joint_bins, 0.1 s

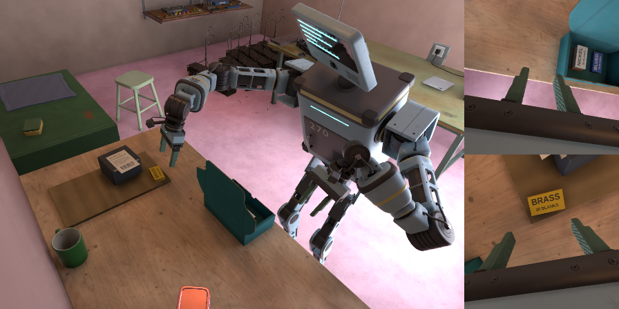R joints 121 40 -94 70 85 -81 41, 664 -326 1007, 26 -5 -97, -19 -98 1, 90. L joints 86 44 -42 129 60 -102 64, 493 195 1067, 56 -16 -82, -6 -99 15, 40. Torso joints 432. Base. Camera 1108 503 1772, -53 -57 -63, -76 65 5

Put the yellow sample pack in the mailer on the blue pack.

127 126 129 119 128 128 121 213 128 128 128 128 128 128 128 93 128 128 128 128
